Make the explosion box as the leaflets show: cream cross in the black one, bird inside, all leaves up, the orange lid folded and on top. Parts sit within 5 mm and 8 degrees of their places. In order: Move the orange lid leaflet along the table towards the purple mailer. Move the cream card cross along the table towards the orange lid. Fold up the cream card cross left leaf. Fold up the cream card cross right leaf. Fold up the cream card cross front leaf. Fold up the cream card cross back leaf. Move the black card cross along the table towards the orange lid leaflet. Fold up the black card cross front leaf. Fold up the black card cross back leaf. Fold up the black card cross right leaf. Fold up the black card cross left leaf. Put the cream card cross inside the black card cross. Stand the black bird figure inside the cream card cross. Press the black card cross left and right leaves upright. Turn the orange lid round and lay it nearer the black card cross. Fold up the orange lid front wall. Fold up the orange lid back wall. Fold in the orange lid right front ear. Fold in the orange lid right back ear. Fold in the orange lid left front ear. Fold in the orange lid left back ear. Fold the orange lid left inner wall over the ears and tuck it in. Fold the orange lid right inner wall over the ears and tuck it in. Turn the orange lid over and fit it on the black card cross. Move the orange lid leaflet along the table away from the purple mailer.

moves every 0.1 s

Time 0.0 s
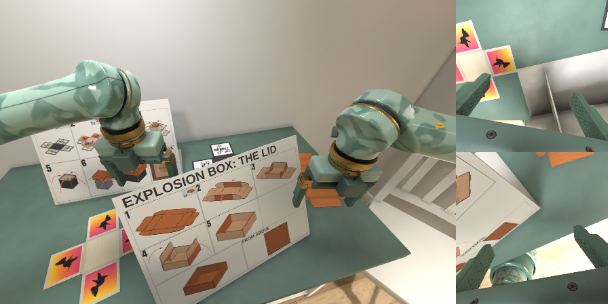C541 R550593304500600499600500501110e616544276 L449584313500600501600500501110e385540282

hold
R500498499 L500498499
R500493499e500491498 L500493499e500486497
R500487499e500482497 L500487499e500475495
R500482499501500500500e499475496 L500481499501500500500e501469494
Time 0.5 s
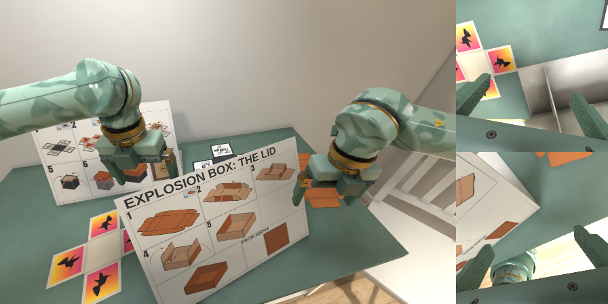C541 R550592305500600499600500501110e616543276 L449584314500600501600500501110e385537282

R500478499e499474496 L500478498e501470494
R500474500e499473495 L500474500e502468494
R500475499e498474495 L500476499e502470494
R500477499e498474495 L500476499e502471494
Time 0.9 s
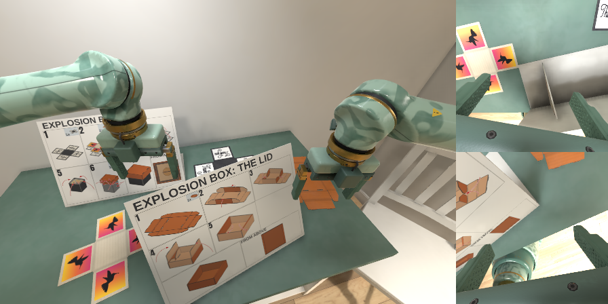C541 R550591308500600500600500501110e615540277 L449582317500600501600500501110e386533283

R500476499e498472496 L500476499e502471494
R500478500e498475496 L500478500e502474495
R500479500e498476496 L500480500e502475495
R500477500e498474496 L500477500e502472495
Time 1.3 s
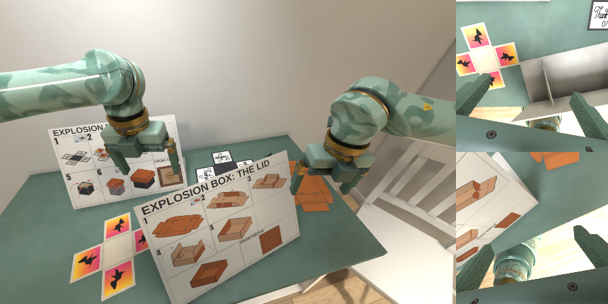C541 R549591311500600500600500501110e614539279 L449582321500600501600500501110e387531284

R500476499e498473496 L500476499e502472495
R500476499e498474496 L500476500e502473496
R500477500e498474497 L500477500e502474496
R500479500e499476497 L499479500e502476497
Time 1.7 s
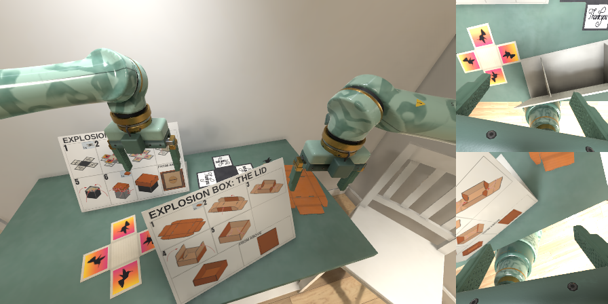C541 R549591314500600500600500501110e613538280 L449582324500600501600500501110e388529285

R500480500e499477497 L499480500e502477497
R500479499e499476497 L500479500e502476497
R500480499e499477498 L500479499e502477498
R500478500e498476498 L500478499e502475497
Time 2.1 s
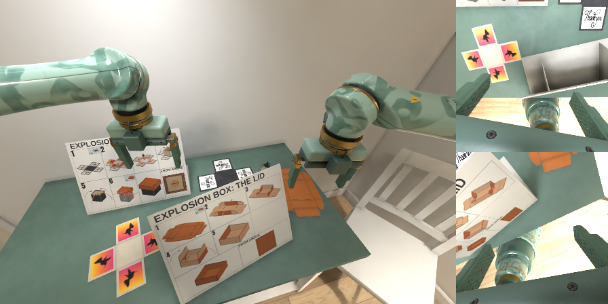C541 R549591316500600500600500501110e613537281 L449583326500600501600500501110e389528286

R500478500e498475498 L500478500e502474497
R500479500e499476498 L500479500e502475498
R500483500e499478498 L500483500e502477498
R500488500e499482499 L500489500e502482499
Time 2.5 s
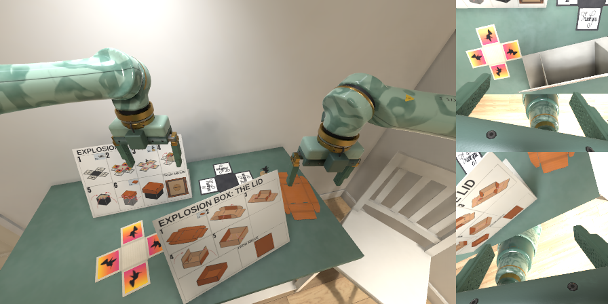C541 R549592318500600500600500501110e612536282 L449583328500600501600500501110e389527287

Re499490500 L500495500e502490500
hold
hold
hold
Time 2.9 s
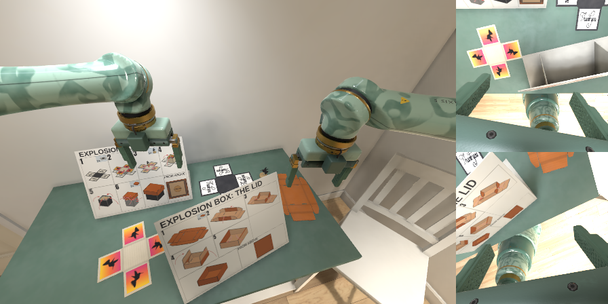C541 R549594319500600500600500501110e612536283 L449585328500600501600500501110e390527287

hold
hold
R500499499499501500500
R498502497497503502500
R495505493495508505500e502500499
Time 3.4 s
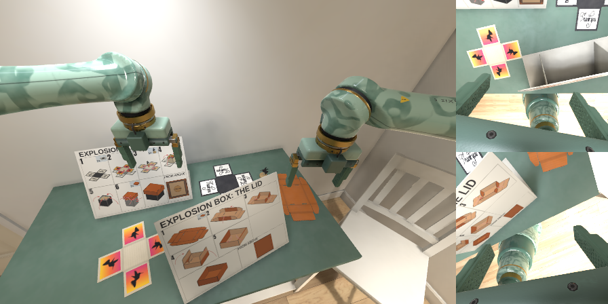C541 R549594318499600498600501499110e612536283 L449585328500600501600500501110e390527287

R492509489492514507500e503498498
R489510486489520509500e503498498
R485511484485526511500e504499497
R482511484482533513500e505499496
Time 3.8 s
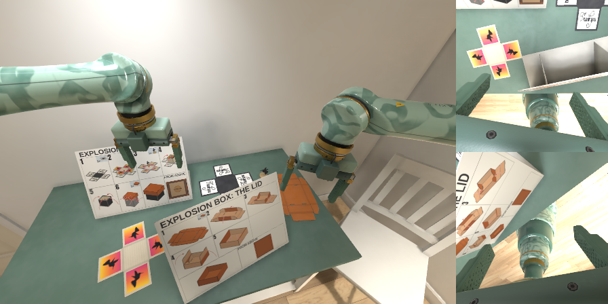C541 R545599313485598485595510471110e613536282 L449585328500600501600500501110e390527287

R479509485478539514500e505499495 Le501499500
R477506489475545513500e505499494 Le500501500
R478502496472550513500e506500494 Le500501500
R480500505470553512500e506499493 Le500500500
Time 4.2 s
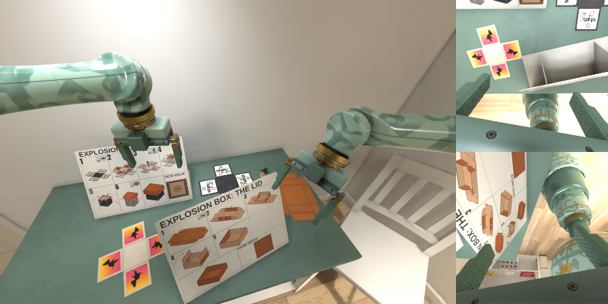C541 R535601309453584472556504417110e615535280 L449585328500600501600500501110e390526287

R485500514468555511500e506500493 Le500500500
R490500523467556510500e506500493 Le500500500
R498502529467554509500e506500493 Le500500500
R505505532469551508500e505501493
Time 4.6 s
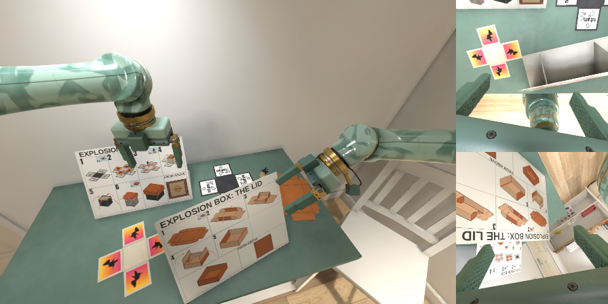C541 R531602317425565486484462409110e617535277 L449585328500600501600500501110e390527287

R511506532472546507500e505501493
R515507529476540506500e505501493
R516508524480533505500e504500494
R514507518485525503500e503499496
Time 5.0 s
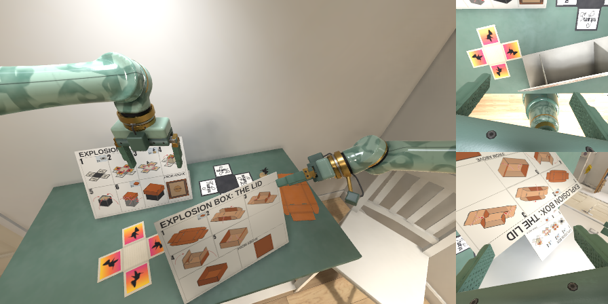C541 R536605329419558510446432451110e618535275 L449584328500600501600500501110e390526287

R509504512491516502500e502498497
R504501505
R501501500
hold
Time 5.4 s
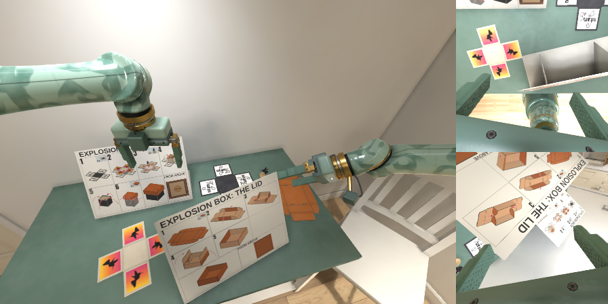C541 R539606333420557517441428465110e619535275 L449585328500600501600500501110e390526287

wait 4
R500499499
hold
hold
hold
R499499500500501500500
R499497503499503501500
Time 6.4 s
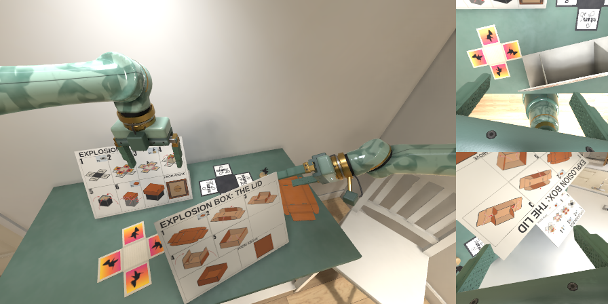C541 R538606333420557517441428465110e619535274 L449585328500600501600500501110e390526287

R498493507498506503500
R497489511498509505500
R497485515497512506500e500497499
R498481519495516508500e500495499
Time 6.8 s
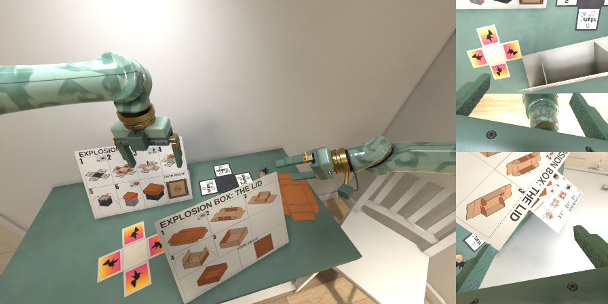C541 R537601338419552527442422477110e619534274 L449584328500600501600500501110e390526287

R499479523493519510500e500495499
R501477526492522511500e501496498
R504477527490524512500e500496499
R507477528488527513500e501497498
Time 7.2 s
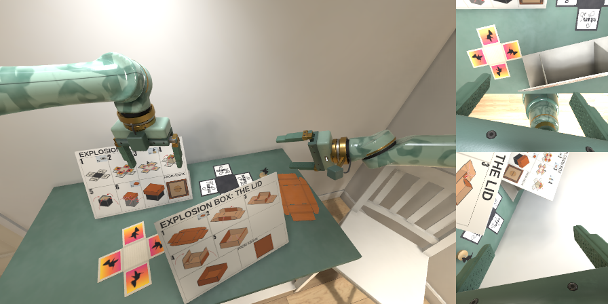C541 R538592349424545546453412507110e619532274 L449585328500600501600500501110e390527287

R511478527486529514500e502495496
R515481524484529514500
R517486520481530515500
R519490516478531515500
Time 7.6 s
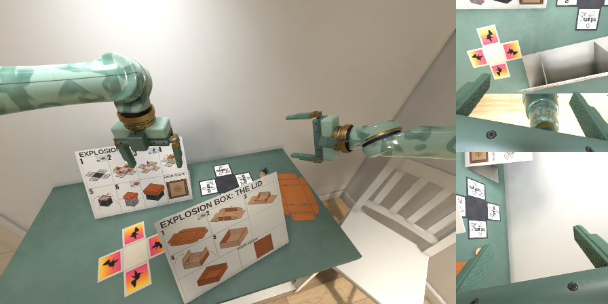C541 R544586358437544563478411540110e619530273 L449585328500600501600500501110e390527287

R520496509476530515500e501496497
R520500502475529513500e503498495
R524506494474529510500e503496494
R531510486473528505500e503494493
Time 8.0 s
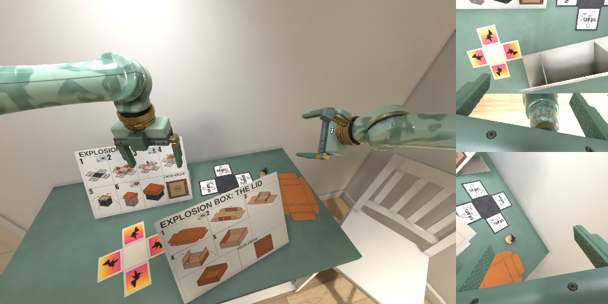C541 R554586359459562567522435573110e620527271 L449585328500600501600500501110e390526287

R537516477473525499500e505494490
R541516469474520494500e505494489
R540515463474516491500e506495488
R535511460475512490500e505497490
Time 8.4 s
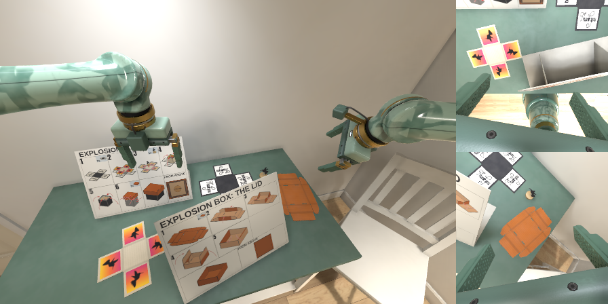C541 R571593346482586548540462584110e623526265 L449585328500600501600500501110e390526287

R530508458477508491500e505499490
R525504458478505492500e504498491
R520501459480503493500e503497492
R516499462482502494500e503498493
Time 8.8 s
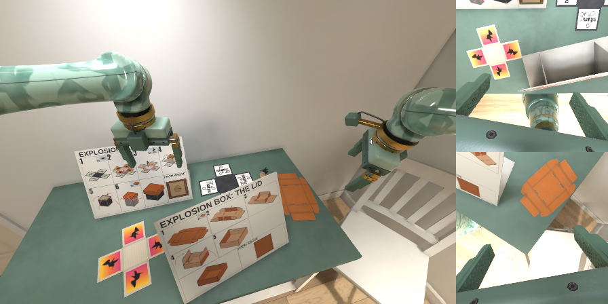C541 R580594329494598521543483589110e625525261 L449585328500600501600500501110e390526287

R513497467484500495500e502499495
R511496473487499496500
R509497478489499497500
R506497484492499498500
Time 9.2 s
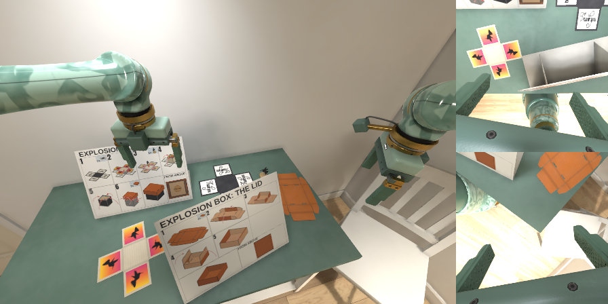C541 R585592318499600503541497591110e627525258 L449584328500600501600500501110e390526287

R504498490495499499500
R502499495
hold
hold
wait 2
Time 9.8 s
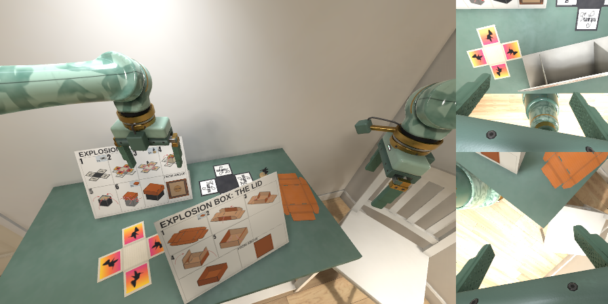C541 R585592316500600500540500591110e627525257 L449584328500600501600500501110e390526287

L506505502497508499460
L514512505493516497460
L521518508490523494461
L525521510489528492500
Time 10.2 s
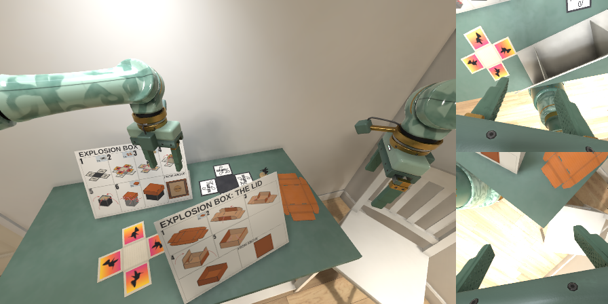C541 R585592316500600500540500591110e627525257 L456590331505599490597493476064e395531292

L526523510490530491500
L527523510490530489500
L527523510491530487500
L527523510491530486500
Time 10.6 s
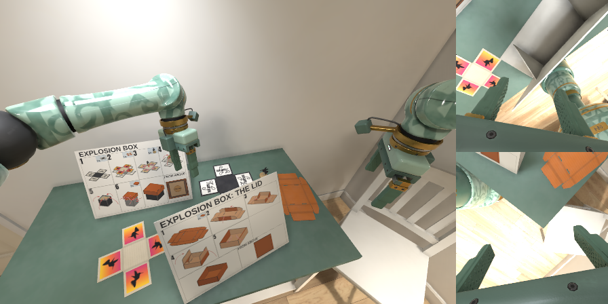C541 R585592316500600500540500591110e627525257 L467600336512595471574472440064e408543299

L527523510492529485500
L526521510493527484500
L522518509495523485500
L517514507496518488500
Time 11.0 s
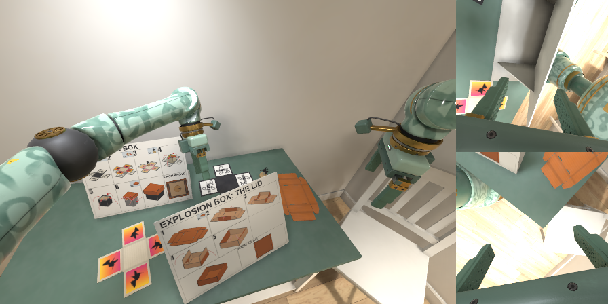C541 R585592316500600500540500591110e627525257 L476607339518588457543453423064e426553303

L510508504498510493500
hold
hold
hold
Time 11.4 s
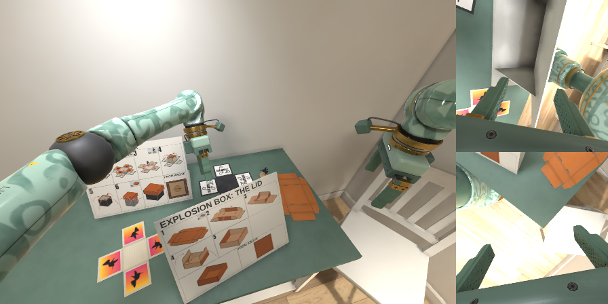C541 R585592316500600500540500591110e627525257 L479610340520586453533449420064e433556303

hold
hold
B499494503
B496484507
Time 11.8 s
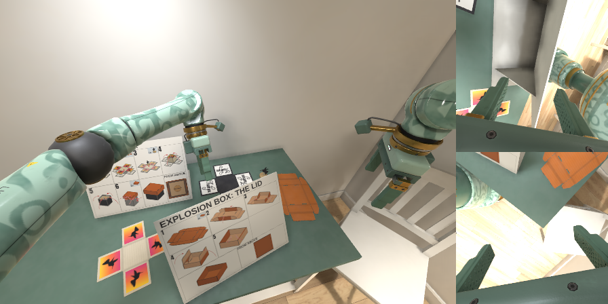C541 R586592316500600500540500591110e627525257 L479610340520586453533449420064e433555303

B494475512
R504500498500500500500 B493469514
R502500499 B492467515
B493470514
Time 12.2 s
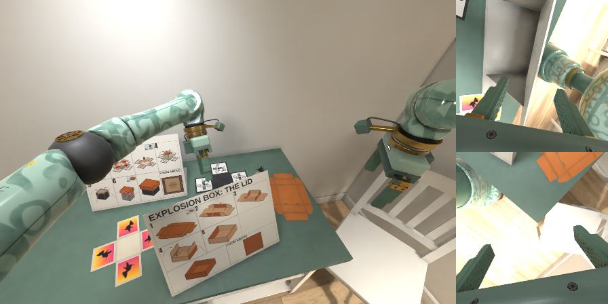C541 R585592316500600500540500591110e625525257 L478609340519586454534450420064e431555304

B495477511
B497487506
hold
hold
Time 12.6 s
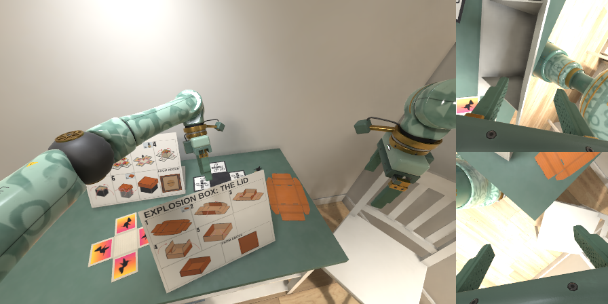C541 R585592316500600500540500591110e626525258 L478609340519586454534450420064e432555303

hold
hold
hold
hold
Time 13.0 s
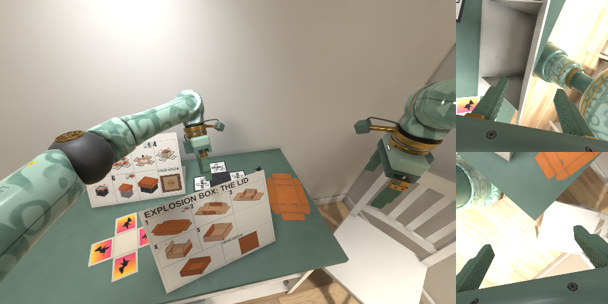C541 R585592316500600500540500591110e626524258 L478609340519586454534450420064e432555303

hold
L501516492
L503533484501499500500
L505538480
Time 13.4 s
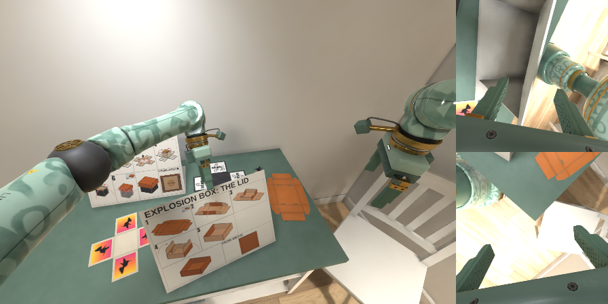C541 R585592316500600500540500591110e627525258 L479618336520587454534450420064e430560302

L505530483
L504517490
L502506496
hold
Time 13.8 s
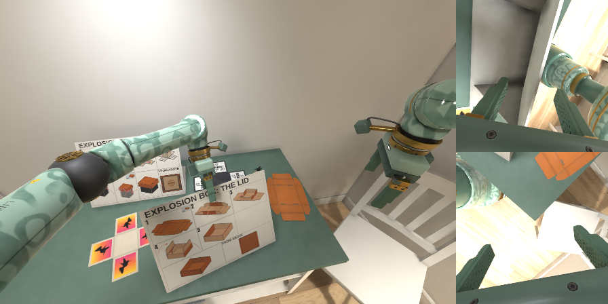C541 R585592316500600500540500591110e627525258 L481625333520587454534450420064e428565300

hold
L499500500500500500460
L499500500500500500460
L500499499500500500460
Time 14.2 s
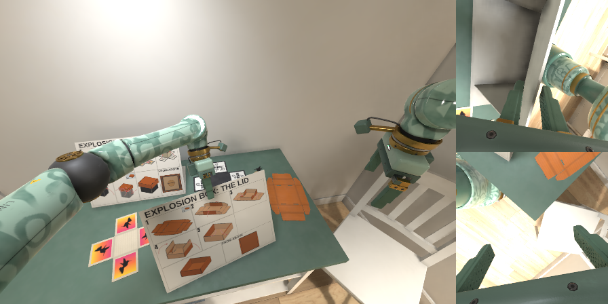C541 R585592316500600500540500591110e627524258 L481625333520587454534450420010e428565300

L500499499500500500477
hold
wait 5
L500498500
L500488500
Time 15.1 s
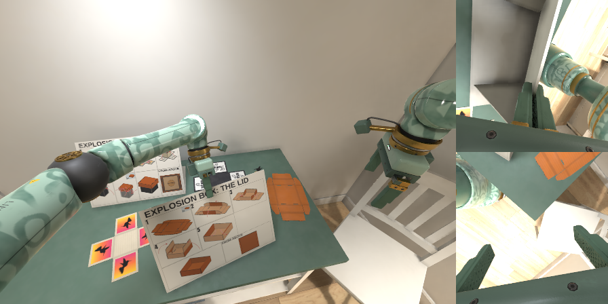C541 R585592316500600500540500591110e627524258 L481624333520587455535450420003e427565300

L500477500
L500480500
L500491499
hold
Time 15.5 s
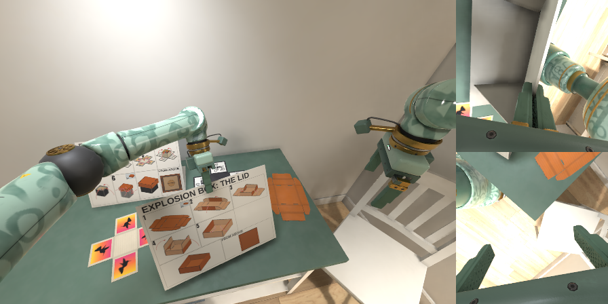C541 R585592316500600500540500591110e627524258 L481618333520587455535451420003e426562301

hold
L486499497499504500500
L471499493499509500500
L455499491499513500500
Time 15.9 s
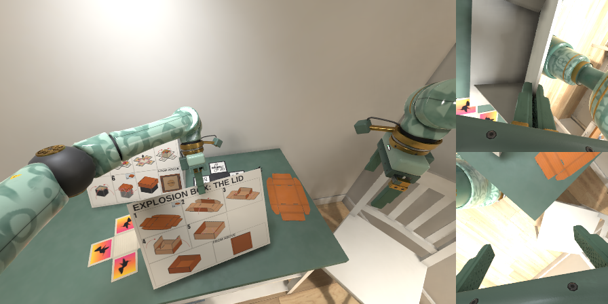C541 R585592316500600500540500591110e626525258 L473618331515587453528450418003e422562301

L447498490500516499500
L443498489500517499500
L443499488499517500500
L442499488499516500500
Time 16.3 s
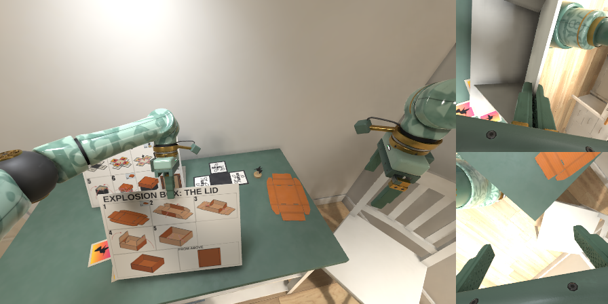C541 R585592316500600500540500591110e627525258 L449618327503587451506450413003e407561296

L442499489499517500500
L441499489499517500500
L442499489499517500500
L443499489499517500500
